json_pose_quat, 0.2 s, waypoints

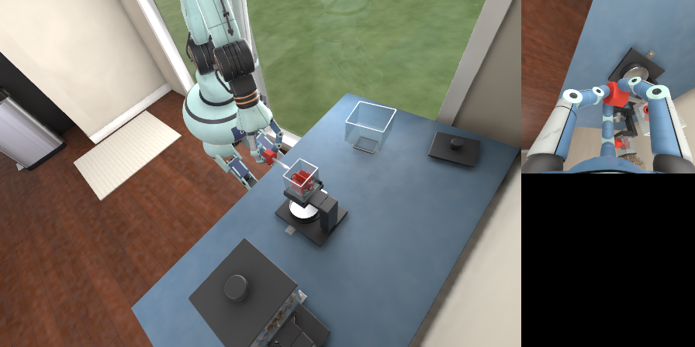R 346 -168 162, 22 -14 -97, 97 2 22, 22, tips 0 -6 144, 22 12 146, -23 13 146. Base. Camera 747 -443 686, -54 32 -78, 71 67 -22
{"arm": {"position": [0.346, -0.168, 0.162], "rotation": [0.128, 0.699, 0.703, 0.031], "gripper": 0.022, "thumb": [0.000, -0.006, 0.144], "index": [0.022, 0.012, 0.146], "middle": [-0.023, 0.013, 0.146]}, "base": [0.000, 0.000, 0.000]}

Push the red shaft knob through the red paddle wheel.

{"arm": {"position": [0.354, -0.183, 0.162], "rotation": [0.141, 0.698, 0.701, 0.033], "gripper": 0.007, "thumb": [0.000, 0.004, 0.139], "index": [0.001, 0.003, 0.135], "middle": [-0.001, 0.004, 0.136]}}
